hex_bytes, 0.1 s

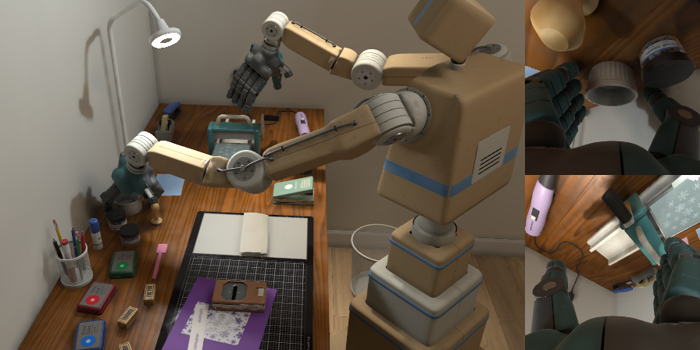R -13 779 1809, -21 95 24, -73 2 -69, 156, tips 0 -96 181, 43 93 184, 14 93 184, -14 93 184, -43 93 184. L -419 968 1426, -34 86 38, -74 0 -67, 105, tips 0 67 180, 43 -64 183, 14 -64 183, -14 -64 183, -43 -64 183. Camera 1017, 0 53 85, 100 0 0

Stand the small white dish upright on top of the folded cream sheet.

80080080080080080000080080080080080080080080080080080080080080080080080080080080080066D8007C0800800840800800840800800840800800840800
